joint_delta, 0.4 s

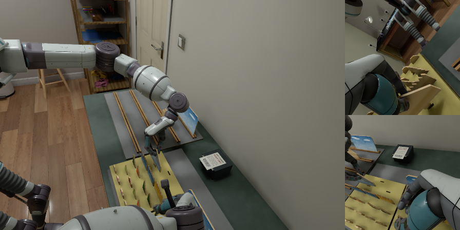R joints 133 49 -131 80 -33 55 172, 747 -278 229, -53 39 -76, 82 46 -34, 19, tips 21 38 153, 30 78 154, 6 78 154. L joints 106 28 -97 69 134 -85 -134, 738 40 138, 6 -39 -92, 95 31 -7, 0, tips 22 -47 153, 30 -68 154, 6 -67 154. Torso joints 483. Base. Camera 685 -618 881, 13 77 -62, 99 -10 9

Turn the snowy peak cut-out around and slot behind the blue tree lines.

R500500500500500500500499t500500501i500500500m500500501 L498496501498487489474500t501485495i500509496m501505497 B500500500
